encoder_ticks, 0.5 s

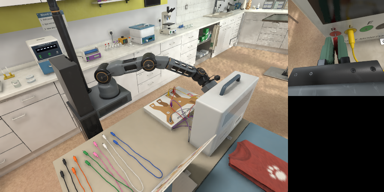R joints 44 72 43 -69 42 -88, 510 -595 116, -1 -85 -53, -100 2 0, 11. Torso joints 575. Base. Camera -299 -885 699, 49 65 -58, 75 -65 -8
2548,2864,2538,1264,2522,1051,11,575,0,0,2048

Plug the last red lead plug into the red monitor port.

2561,2908,2458,1298,2518,998,0,575,0,0,2049
